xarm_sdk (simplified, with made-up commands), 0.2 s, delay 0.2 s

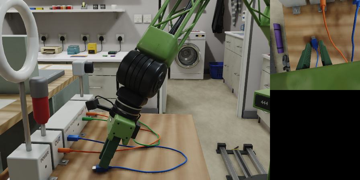R 1028 147 17, 38 -15 -91, -36 -93 0, 25. Camera 1234 729 369, -44 -86 -26, -89 45 -1
arm.set_servo_cartesian([1028.3, 146.7, 16.7, -179.9, -23.9, -21.3])
arm.set_gripper_position(206)

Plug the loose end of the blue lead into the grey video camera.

arm.set_servo_cartesian([1028.5, 147.0, 4.0, -179.9, -23.9, -21.6])
